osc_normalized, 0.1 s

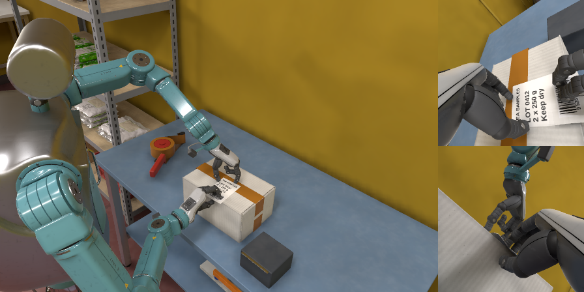R 487 -1 886, 78 31 -54, 51 20 84, 15, tips 15 38 123, 21 68 125, 4 70 125. L 560 54 910, -1 2 -100, -85 53 2, 27, tips 15 -20 125, 13 -80 126, 6 -44 74. Base. Camera 156 -831 1707, 32 76 -56, 93 -38 2

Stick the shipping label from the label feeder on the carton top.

[-0.023, -0.037, 0.120, 0.000, 0.000, 0.000, 0.67, -0.002, -0.011, 0.002, 0.000, 0.020, 0.001, 0.000, 0.013, 0.001, -0.017, 0.028, 0.101, 0.000, 0.000, 0.000, 0.17, 0.006, 0.036, -0.001, 0.007, -0.045, 0.006, 0.000, 0.000, 0.000, 0.000, 0.000, 0.000]
